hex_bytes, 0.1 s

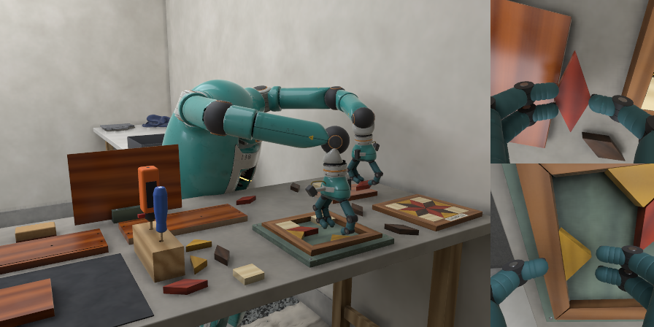R 228 388 969, 4 100 -4, -44 5 90, 46, tips 0 -33 130, 12 31 130, -12 31 131. L 415 370 1361, 9 99 7, 59 1 -81, 29, tips 0 25 130, 12 -21 131, -12 -21 131. Base. Camera 432, 0 21 98, 100 1 0

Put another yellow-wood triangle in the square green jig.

8CF7D17DB7EC81290EA108008077F1800800800800800800800800800800800800E37800800800800800800800800800800800800
